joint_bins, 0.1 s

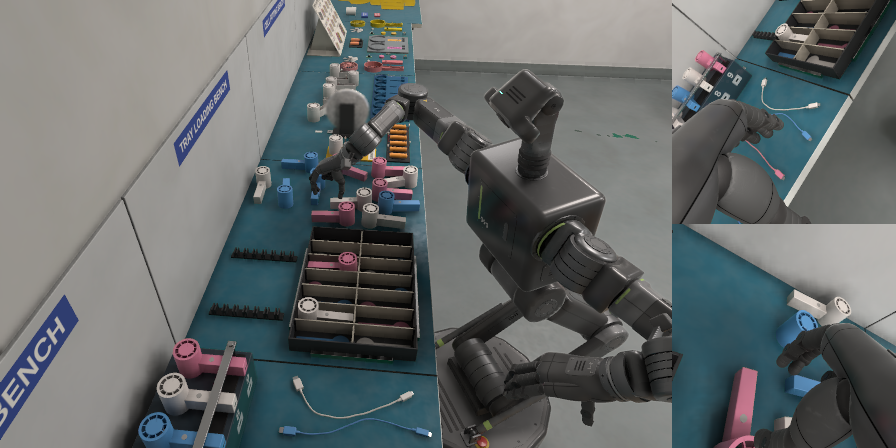R joints 128 87 -117 132 56 -86 84, 406 -402 891, 1 1 -100, 79 -62 0, 63, tips 15 8 124, 24 86 126, 7 86 126, -10 40 66, -22 39 60. L joints 115 107 -71 112 125 -95 -36, 275 440 1031, 0 0 -100, -62 78 -1, 96, tips 15 12 123, 21 -106 124, 4 -106 125, -13 -107 122, -28 -104 102. Torso joints 197. Base. Camera 727 725 1736, -23 -74 -64, -96 29 0

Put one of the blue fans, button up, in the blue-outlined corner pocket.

130 141 131 117 129 135 106 168 128 128 128 128 128 128 128 128 128 128 128 128 128 128 128 128 128 128 128 128 128 128 255 128 128 128 128 128 128 128 128 128 128 128 128 128 128 128 128 128 128 128
